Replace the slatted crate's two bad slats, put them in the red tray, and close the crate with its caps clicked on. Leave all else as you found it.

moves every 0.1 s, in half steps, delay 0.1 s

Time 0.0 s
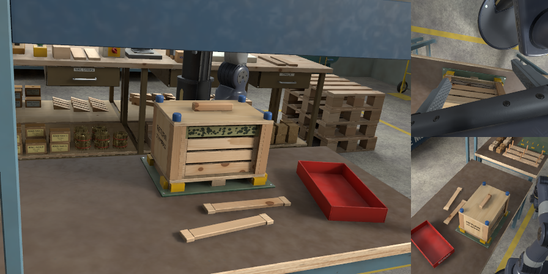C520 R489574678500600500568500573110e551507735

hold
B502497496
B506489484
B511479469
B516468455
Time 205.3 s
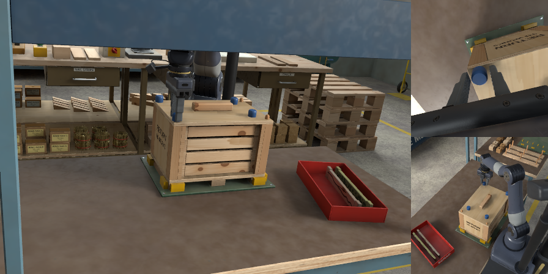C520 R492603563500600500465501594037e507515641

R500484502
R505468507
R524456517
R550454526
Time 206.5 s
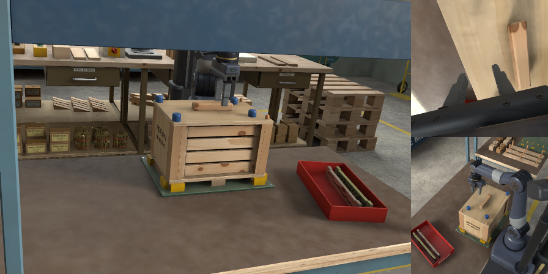C520 R530592583500600500465500594046e518508664

R590494542
R584496541
R559496530
R535498518
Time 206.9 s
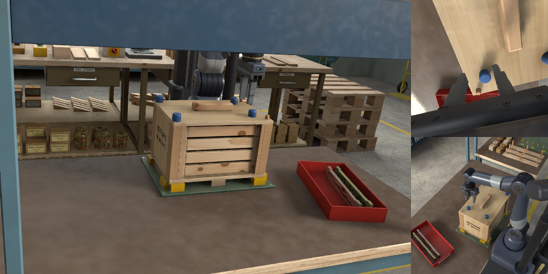C520 R549591592500600500465500594046e519508668

R515498508
R504500501500500500500
hold
hold
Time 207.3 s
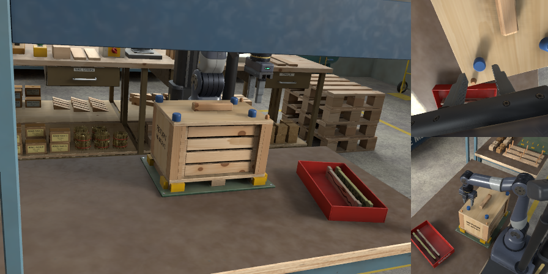C520 R552591594500600500465500594046e519508668

hold
hold
hold
R498500498
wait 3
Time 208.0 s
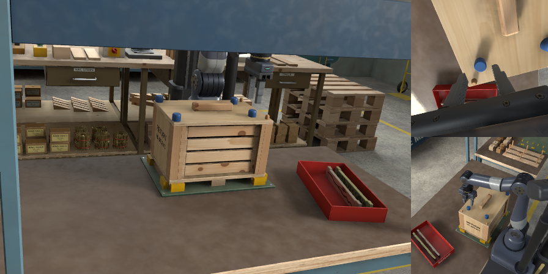C520 R552591593500600500465500594046e519508667

R498510502
R498522502
R498540500
R498550502
R498544502
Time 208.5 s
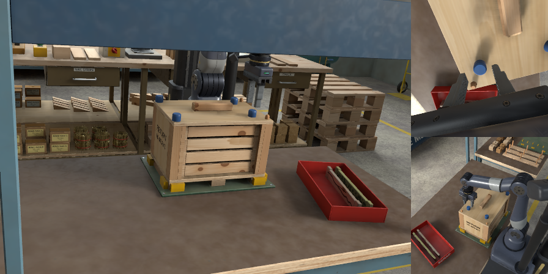C520 R552598594500600500465500594046e520508665

R498530502
R498514500
hold
hold
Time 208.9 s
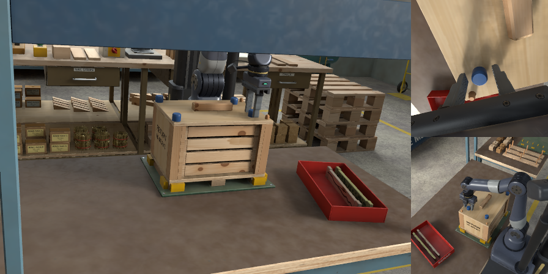C520 R552603594500600500465500594046e521508664

R500500502500500500468
hold
hold
hold
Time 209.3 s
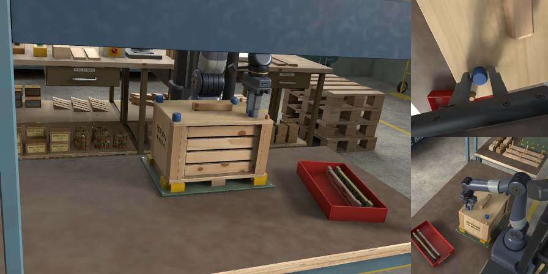C520 R552603594500600500465500594027e521508664

hold
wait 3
R498484500
R502470498
R518464496
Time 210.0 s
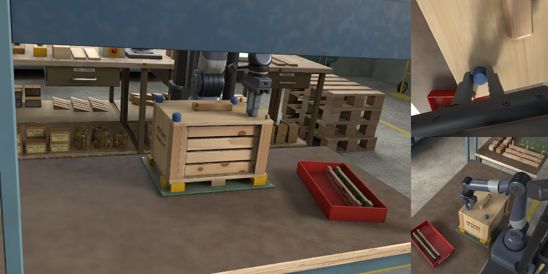C520 R552601594500600500465500594026e521508665

R535470491
R549484487
R553498487
R535512491
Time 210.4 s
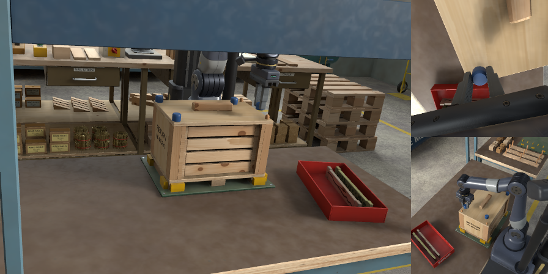C520 R561596592500600500465500594026e524509661

R514520496
R502522500
R500520500
hold
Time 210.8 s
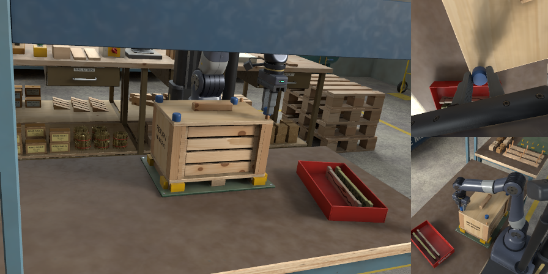C520 R564600591500600500465500594026e525510659

hold
R496500501
hold
R496502501
R496510501
R496518501
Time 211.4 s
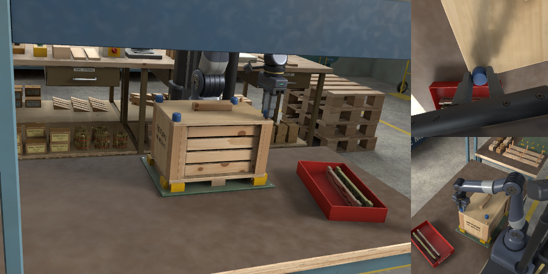C520 R564602591500600500465500594026e526510659

R496520501
R496522501
R496524501
hold
